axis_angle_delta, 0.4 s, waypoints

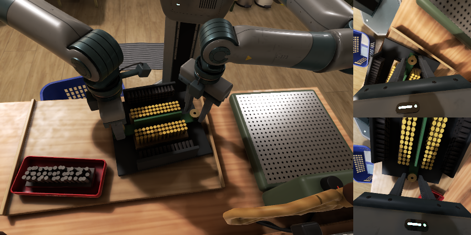R 612 -214 75, 0 0 -100, 94 35 0, 44. L 540 5 75, 0 0 -100, 62 78 0, 44. Base. Camera 886 -91 590, -53 7 -85, -3 99 10

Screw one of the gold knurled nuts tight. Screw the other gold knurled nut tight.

right position: -1.8 -1.9 7.8; rotation: 0.79 0.50 0.34 0.1; gripper: 9.5
left position: -2.7 0.6 7.9; rotation: 0.18 0.12 -0.98 0.3; gripper: 9.5
base: 0.0 0.0 0.0
